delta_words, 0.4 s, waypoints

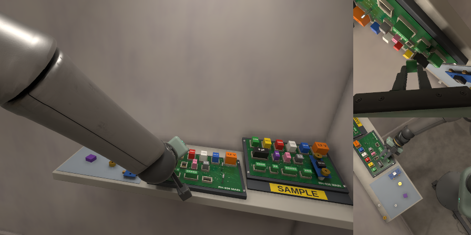R 4 325 513, 14 48 87, -73 64 -23, 21. Base. Camera 401, 2 37 93, 100 -6 0

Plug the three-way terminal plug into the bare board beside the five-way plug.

R right 82 down 6 near 29 tipaway 21 cw 13 tipleft 31 close 21
